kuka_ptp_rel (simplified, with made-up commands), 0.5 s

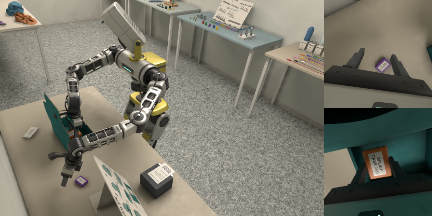R joints 77 4 -86 73 68 -86 70, 498 36 83, 17 -1 -99, -1 -100 1, 57. L joints 75 33 -72 44 85 -71 -34, 643 294 88, 26 -23 -94, -66 -75 0, 72. Torso joints 408. Base. Camera 829 1091 1030, -55 -59 -58, -76 64 7

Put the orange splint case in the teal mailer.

R: PTP_REL {A1 -5.63, A2 -1.94, A3 -2.33, A4 -6.71, A5 -4.23, A6 6.33, A7 -2.61}
R: GRIP(55.3)
